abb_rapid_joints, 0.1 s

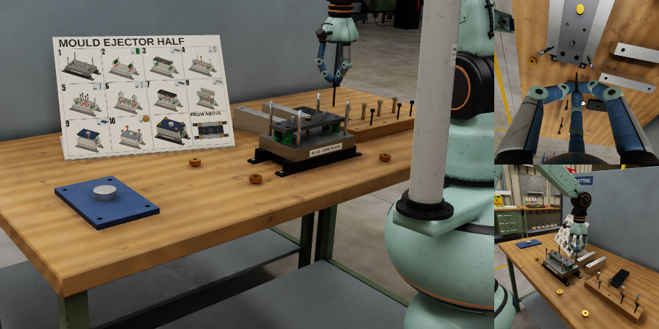R joints 13 13 109 0 54 2, 428 -105 1088, -1 -2 -100, 97 -26 0, 6, tips 0 -12 145, 10 6 145, -9 5 145. Torso joints 318. Base. Camera -540 974 1380, 72 -60 -35, -63 -78 4
MoveAbsJ [13.4,13.1,108.9,0.0,54.1,1.7], vmax, fine, tool0;
g_MoveTo 5.7;
Set_thumb [0.0,-11.5,145.2];
Set_index [9.6,5.7,145.3];
Set_middle [-8.6,5.0,145.1];
Set_torso [318.2];
Set_base [0.0,0.0,0.0];

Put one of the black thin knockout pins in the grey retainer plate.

MoveAbsJ [9.0,11.3,109.0,-0.2,56.4,2.6], vmax, fine, tool0;
g_MoveTo 1.7;
Set_thumb [0.0,3.4,136.4];
Set_index [-8.6,-6.2,132.3];
Set_middle [10.5,-5.9,132.0];
Set_base [0.0,0.1,0.0];
